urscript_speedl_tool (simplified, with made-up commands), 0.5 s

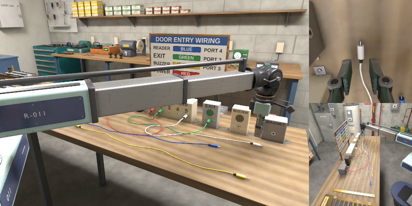R 416 418 788, 0 100 0, -55 0 -84, 26. Base. Camera 1345, 0 35 94, 100 1 0

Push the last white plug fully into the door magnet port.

speedl(in_tool([-0.004, 0.001, 0.079, 0.00, 0.00, 0.02]), a=5)
rq_move(186)
set_base([0.000, 0.000, 0.000])
